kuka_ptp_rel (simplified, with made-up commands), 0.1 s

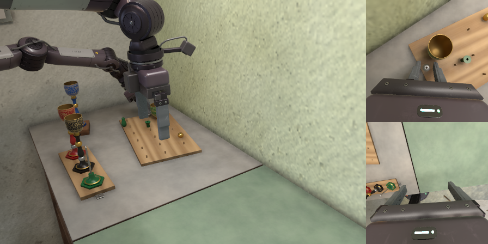R joints 147 28 -144 87 -75 48 132, 527 -263 1111, 0 0 -100, 0 -100 0, 110. L joints 88 32 -127 27 -32 46 -102, 736 402 858, 41 -32 -86, -61 -80 0, 32. Torso joints 688. Base. Camera 320 -886 1406, 37 83 -42, 90 -43 -6

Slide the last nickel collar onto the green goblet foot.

L: PTP_REL {A1 -0.56, A2 -0.31, A3 -0.07, A4 -0.70, A5 0.47, A6 0.27, A7 0.18}
